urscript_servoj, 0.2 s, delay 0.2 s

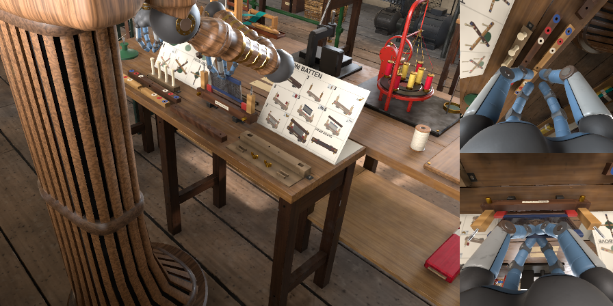R joints 19 59 -81 101 49 -102 39, 645 58 1050, 17 -2 -98, 81 57 13, 9, tips 0 -15 176, 11 -4 176, -3 13 177, -14 3 176. L joints 74 85 -100 111 82 -82 110, 594 449 1092, 0 0 -100, -30 -95 0, 23, tips 0 22 179, 21 0 178, 0 -21 178, -21 0 178. Torso joints 508. Base. Camera -672 -1019 1821, 64 51 -57, 63 -78 1
servoj([0.3249, 1.0216, -1.4143, 1.7590, 0.8633, -1.7729, 0.6816]) # right
rq_move(244) # right
set_thumb([0.000, -0.015, 0.176]) # right
set_index([0.011, -0.004, 0.176]) # right
set_middle([-0.003, 0.013, 0.177]) # right
set_ring([-0.014, 0.003, 0.176]) # right
servoj([1.3002, 1.4919, -1.7533, 1.9306, 1.4264, -1.4272, 1.9118]) # left
rq_move(224) # left
set_thumb([0.000, 0.022, 0.179]) # left
set_index([0.021, 0.000, 0.178]) # left
set_middle([0.000, -0.021, 0.178]) # left
set_ring([-0.021, 0.000, 0.178]) # left
set_torso([0.508])
set_base([0.000, 0.000, 0.0000])

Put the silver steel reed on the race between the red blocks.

servoj([0.3329, 1.0077, -1.4377, 1.7748, 0.8237, -1.7592, 0.6941]) # right
rq_move(255) # right
set_thumb([-0.003, 0.011, 0.157]) # right
set_index([-0.021, 0.019, 0.149]) # right
set_middle([0.009, -0.027, 0.144]) # right
set_ring([0.023, -0.019, 0.144]) # right
set_thumb([0.000, 0.022, 0.178]) # left
set_index([0.021, 0.000, 0.179]) # left
set_middle([0.000, -0.022, 0.179]) # left
set_ring([-0.021, 0.000, 0.179]) # left
set_base([0.000, 0.000, 0.0001])
